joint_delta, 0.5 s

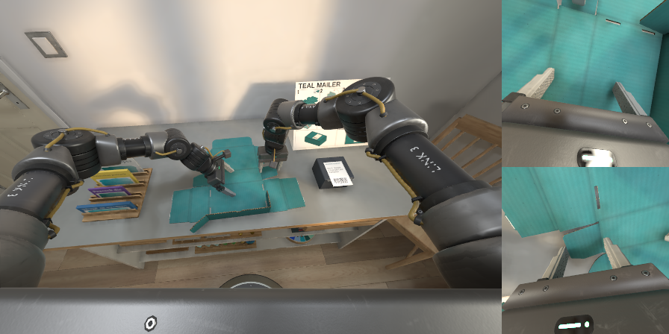R joints 88 1 -125 63 -55 15 -30, 595 -79 34, 0 5 -100, -12 99 5, 66. L joints 72 28 -102 87 -40 1 61, 539 82 18, 6 -53 -85, -99 -12 0, 110. Torso joints 776. Base. Head 0 53. Camera 123 -1 664, 61 0 -79, 0 -100 0

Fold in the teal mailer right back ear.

R524531549543512517510499 L494495497488500503500501 B500500500
